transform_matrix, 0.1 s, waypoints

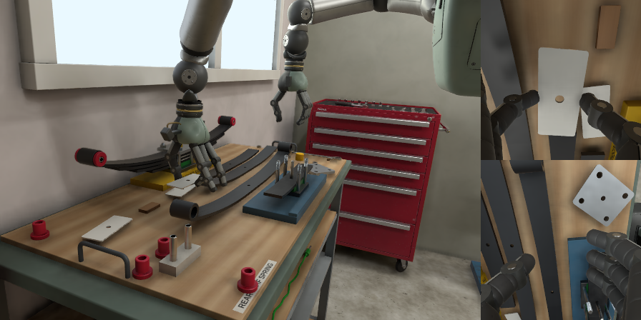R 487 -364 190, -1 0 -100, -100 0 1, 54, tips 0 -37 145, 23 35 146, 0 35 147, -23 35 147. L 607 47 82, 1 1 -100, 100 -8 1, 40, tips 0 28 145, 23 -87 142, 0 -30 147, -23 -85 141. Base. Camera 176 723 343, 39 -88 -26, -91 -41 5
right matrix: 0.003 -1.000 -0.008 0.487 -1.000 -0.003 -0.005 -0.364 0.005 0.008 -1.000 0.190; gripper: 0.054; thumb: 0.000 -0.037 0.145; index: 0.023 0.035 0.146; middle: 0.000 0.035 0.147; ring: -0.023 0.035 0.147
left matrix: 0.082 0.997 0.011 0.607 0.997 -0.082 0.013 0.047 0.014 0.010 -1.000 0.082; gripper: 0.040; thumb: 0.000 0.028 0.145; index: 0.023 -0.087 0.142; middle: 0.000 -0.030 0.147; ring: -0.023 -0.085 0.141
base: 0.000 0.000 0.000

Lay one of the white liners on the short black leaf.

right matrix: 0.008 -1.000 -0.013 0.488 -1.000 -0.008 -0.009 -0.363 0.009 0.013 -1.000 0.189; thumb: 0.000 -0.036 0.145; index: 0.023 0.036 0.147
left matrix: 0.107 0.994 0.009 0.573 0.994 -0.107 0.013 0.015 0.013 0.008 -1.000 0.096; gripper: 0.026; thumb: 0.000 0.023 0.144; index: 0.023 -0.090 0.139; middle: 0.000 -0.021 0.145; ring: -0.023 -0.082 0.143
base: 0.000 -0.001 0.000
